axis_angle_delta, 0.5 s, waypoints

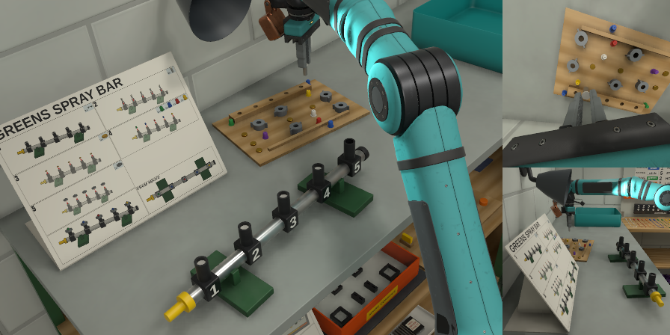R 943 -234 128, 0 -1 -100, -53 85 -1, 15. Base. Camera -133 446 782, 72 -33 -61, -49 -87 -10

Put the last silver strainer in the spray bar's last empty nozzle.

position: -14.7 4.9 2.8; rotation: 0.42 0.91 0.02 0.1; gripper: 1.3
base: 0.0 0.0 0.0
